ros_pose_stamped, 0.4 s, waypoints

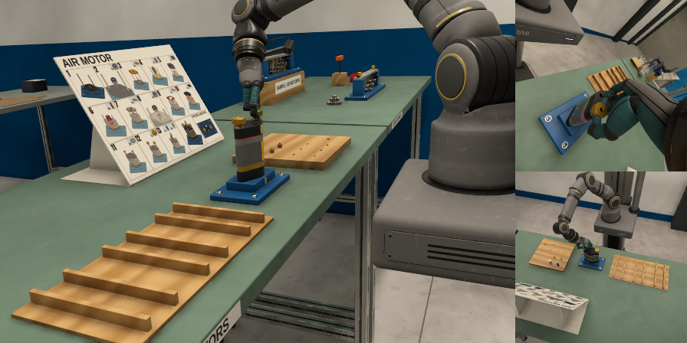R 455 -65 131, 0 0 -100, -29 96 0, 11, tips 13 22 90, 16 54 91, 6 36 60. Base. Camera 50 783 306, 41 -86 -29, -91 -42 -5
pose: {position: {x: 0.4550, y: -0.0648, z: 0.1306}, orientation: {x: 0.148, y: -0.989, z: 0.002, w: 0.000}}
gripper: {position: 0.0110}
thumb: {thumb_x: 0.0134, thumb_y: 0.0218, thumb_z: 0.0901}
index: {index_x: 0.0159, index_y: 0.0543, index_z: 0.0912}
middle: {middle_x: 0.0056, middle_y: 0.0365, middle_z: 0.0597}
base: {forward: 0.0000, left: 0.0000, turn_left: 0.000}

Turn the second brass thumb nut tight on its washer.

pose: {position: {x: 0.4548, y: -0.0662, z: 0.1307}, orientation: {x: -0.188, y: -0.982, z: 0.000, w: 0.000}}
gripper: {position: 0.0000}
thumb: {thumb_x: 0.0165, thumb_y: 0.0419, thumb_z: 0.0805}
index: {index_x: 0.0186, index_y: 0.0351, index_z: 0.0795}
middle: {middle_x: 0.0056, middle_y: 0.0365, middle_z: 0.0555}
